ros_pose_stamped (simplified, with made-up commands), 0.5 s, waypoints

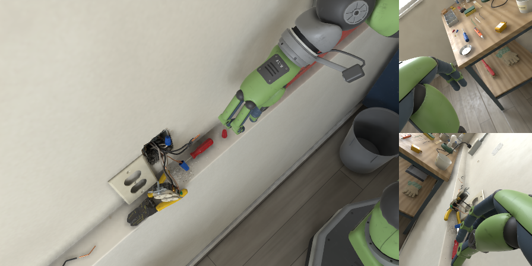R 285 -569 125, 18 -13 -98, 97 -14 20, 21, tips 15 23 147, 23 60 144, 6 59 144. L 518 -54 126, 0 0 -100, -100 0 0, 118, tips 15 27 141, 23 -110 144, 6 -110 144. Camera 528 -375 688, -25 -37 -89, -75 66 -6
right_pose: {position: {x: 0.2855, y: -0.5688, z: 0.1249}, orientation: {x: 0.755, y: 0.646, z: 0.026, w: 0.107}}
right_gripper: {position: 0.0215}
right_thumb: {thumb_x: 0.0151, thumb_y: 0.0228, thumb_z: 0.1466}
right_index: {index_x: 0.0232, index_y: 0.0597, index_z: 0.1437}
right_middle: {middle_x: 0.0060, middle_y: 0.0589, middle_z: 0.1438}
left_pose: {position: {x: 0.5179, y: -0.0539, z: 0.1263}, orientation: {x: 0.707, y: -0.707, z: -0.001, w: 0.000}}
left_gripper: {position: 0.1181}
left_thumb: {thumb_x: 0.0151, thumb_y: 0.0275, thumb_z: 0.1409}
left_index: {index_x: 0.0231, index_y: -0.1102, index_z: 0.1438}
left_middle: {middle_x: 0.0061, middle_y: -0.1103, middle_z: 0.1437}

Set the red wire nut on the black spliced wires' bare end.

right_pose: {position: {x: 0.2756, y: -0.6048, z: 0.1016}, orientation: {x: 0.766, y: 0.628, z: 0.030, w: 0.131}}
right_gripper: {position: 0.0216}
right_thumb: {thumb_x: 0.0154, thumb_y: 0.0224, thumb_z: 0.1471}
right_index: {index_x: 0.0232, index_y: 0.0599, index_z: 0.1438}
right_middle: {middle_x: 0.0060, middle_y: 0.0590, middle_z: 0.1439}
left_pose: {position: {x: 0.5182, y: -0.0534, z: 0.1258}, orientation: {x: 0.707, y: -0.707, z: -0.001, w: 0.000}}
